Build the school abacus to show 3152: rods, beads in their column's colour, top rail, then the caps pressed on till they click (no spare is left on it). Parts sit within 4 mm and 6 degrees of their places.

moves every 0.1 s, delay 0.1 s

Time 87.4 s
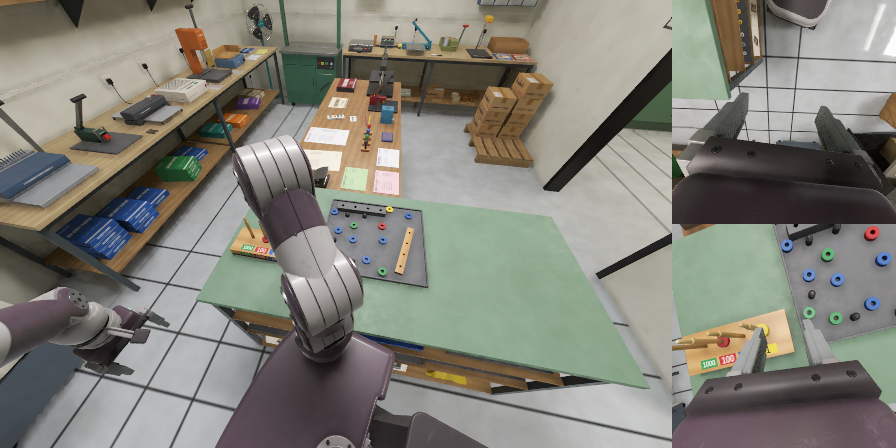C550 R472654372516583554595501470052e478546309 L385650281500600501468501405094e418549239 E435550

R545515531500509499500
R540523535501509498500
R537527535501508499500
R535529535501507499500
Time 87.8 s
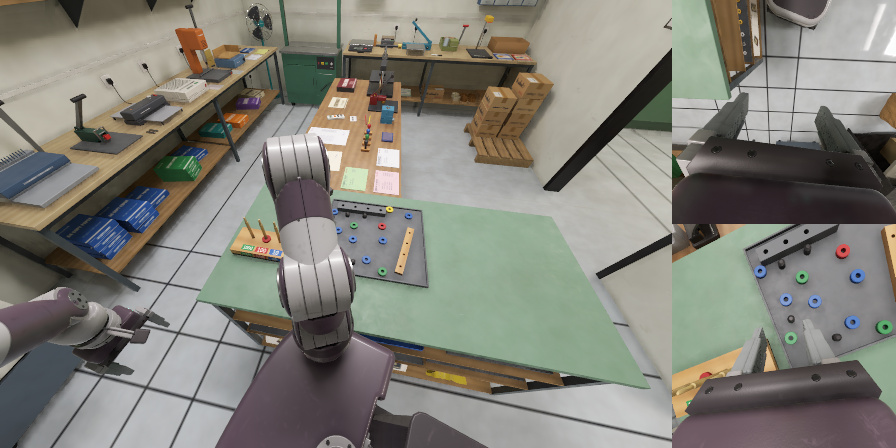C550 R490659384524583550591500458052e484551320 L385650281500600501468501405094e419549239 E435550

R535530535502507499500
R534530535502507499500
R534530535502507499500
R532531534502507499500
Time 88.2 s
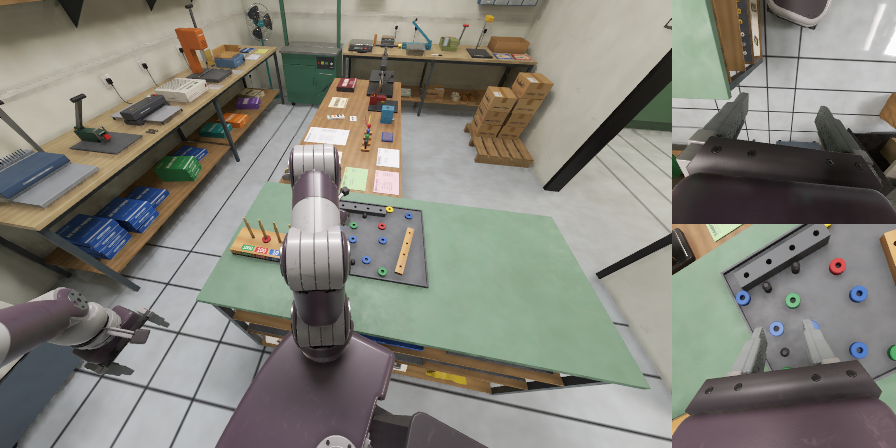C550 R505673399529583548586500449052e489564336 L385650281500600501468501405094e419549239 E435550

R530532531502507500500
R522530522
R513525513501502500500
R506514505
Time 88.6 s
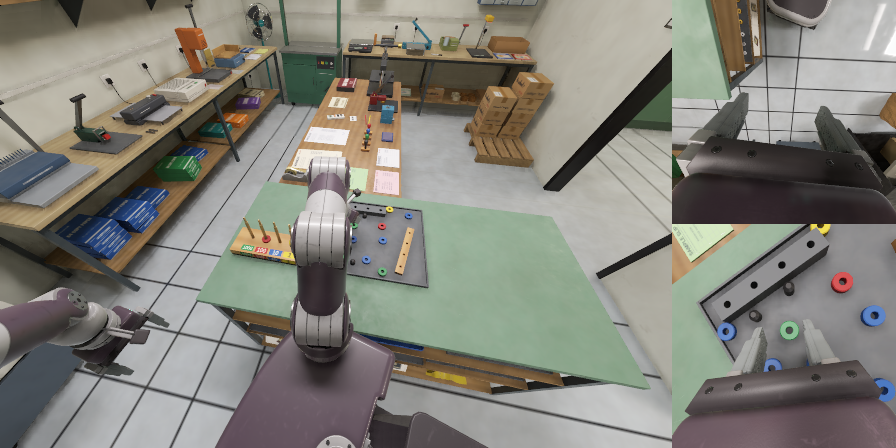C550 R516687412533582546581500442052e495579348 L385650281500600501468501405094e418549238 E435550

R502505501
hold
hold
R502506498500500500496
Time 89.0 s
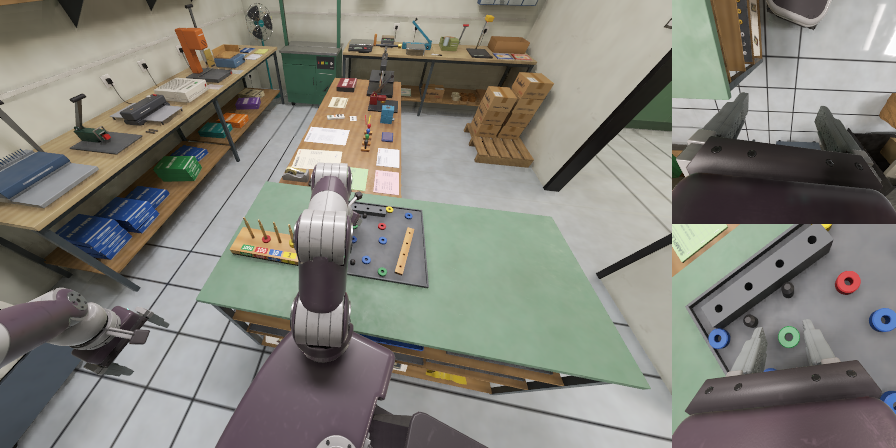C550 R518691413534582546581500441052e495583350 L385650281500600501468501405094e418549238 E435550

R504513497
R503516497
R501513499
R500508499
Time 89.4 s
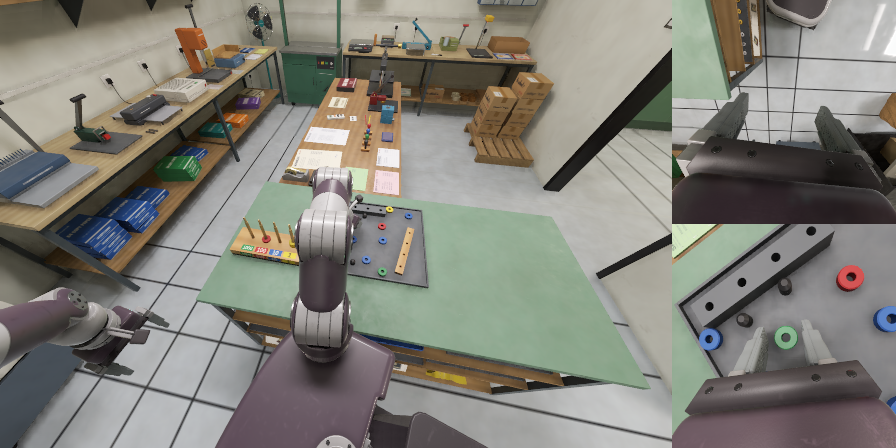C550 R518695413534582546581500441048e496587350 L385650281500600501468501405094e418549238 E435550

R501503499
hold
hold
hold
